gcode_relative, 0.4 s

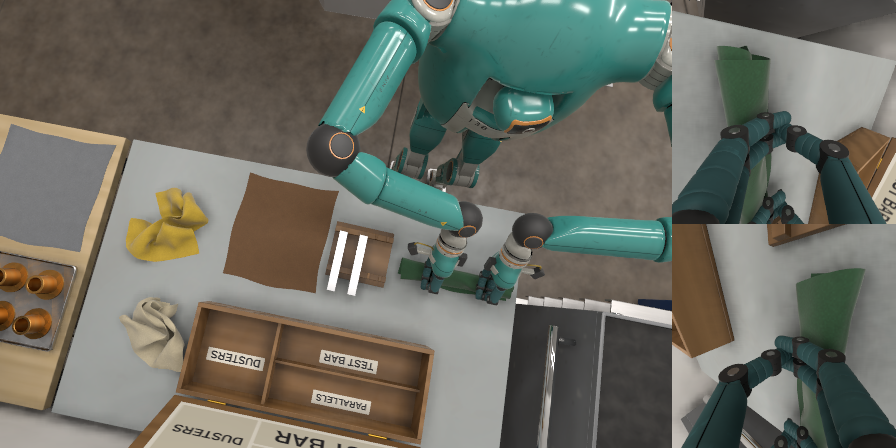R 528 -71 880, 56 0 -83, -83 1 -56, 0, tips 0 1 143, 12 -2 144, -12 -1 144. L 526 64 883, 57 0 -82, 82 -1 57, 0, tips 0 -1 142, 12 -1 145, -12 -1 145. Base. Camera 577 -295 1804, -16 -3 -99, -20 98 0

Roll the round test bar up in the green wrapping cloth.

T1 G91 G1 X0.6 Y-0.1 Z8.0 A-0.3 B-0.7 C0.2 S0.0
T2 G91 G1 X1.1 Y-0.4 Z6.4 A0.0 B-0.5 C-0.1 S0.0
